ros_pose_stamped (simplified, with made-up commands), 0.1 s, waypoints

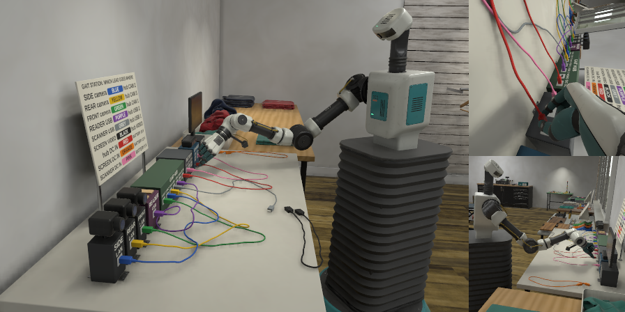R 713 -332 852, 58 -33 -75, 50 87 -1, 0, tips 15 36 124, 16 57 126, 7 45 63, -10 42 56, -22 42 51. Base. Camera 1192 1078 1325, -39 -88 -28, -92 40 2
pose: {position: {x: 0.7128, y: -0.3316, z: 0.8517}, orientation: {x: 0.239, y: 0.903, z: -0.094, w: 0.344}}
gripper: {position: 0.0004}
thumb: {thumb_x: 0.0147, thumb_y: 0.0357, thumb_z: 0.1242}
index: {index_x: 0.0164, index_y: 0.0573, index_z: 0.1259}
middle: {middle_x: 0.0066, middle_y: 0.0448, middle_z: 0.0628}
ring: {ring_x: -0.0100, ring_y: 0.0419, ring_z: 0.0561}
little: {little_x: -0.0216, little_y: 0.0416, little_z: 0.0506}
base: {forward: 0.0000, left: 0.0000, turn_left: 0.000}

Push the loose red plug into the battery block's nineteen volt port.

pose: {position: {x: 0.7180, y: -0.3371, z: 0.8520}, orientation: {x: 0.236, y: 0.907, z: -0.090, w: 0.338}}
gripper: {position: 0.0000}
thumb: {thumb_x: 0.0171, thumb_y: 0.0499, thumb_z: 0.1194}
index: {index_x: 0.0186, index_y: 0.0421, index_z: 0.1202}
middle: {middle_x: 0.0066, middle_y: 0.0444, middle_z: 0.0628}
ring: {ring_x: -0.0100, ring_y: 0.0424, ring_z: 0.0557}
little: {little_x: -0.0212, little_y: 0.0416, little_z: 0.0505}
base: {forward: -0.0001, left: -0.0001, turn_left: 0.000}
